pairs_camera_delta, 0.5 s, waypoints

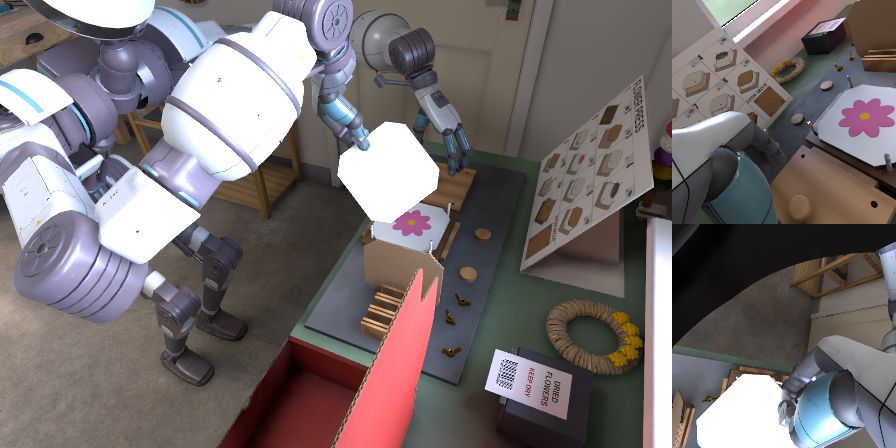R 57 -141 800, 65 66 38, -36 -18 92, 0, tips 26 70 143, 30 85 156, 6 82 154. L 241 -161 1107, 6 74 67, -63 -49 60, 97, tips 21 1 153, 30 -116 155, 6 -117 154. Base. Camera 740, -7 -74 -67

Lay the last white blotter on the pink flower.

R: position x=+34 y=+37 z=+133 rotation rx=-25.9 ry=-8.7 rz=-18.9 thumb thumb_x=-1 thumb_y=+7 thumb_z=-4 index index_x=+0 index_y=-6 index_z=-1 middle middle_x=+0 middle_y=-3 middle_z=-1 | L: position x=+0 y=+0 z=+0 grip=+1 thumb thumb_x=+0 thumb_y=+0 thumb_z=+0 index index_x=+0 index_y=+0 index_z=+0 middle middle_x=+0 middle_y=+0 middle_z=+0 | base forward=+0 left=+0 turn_left=+0.0
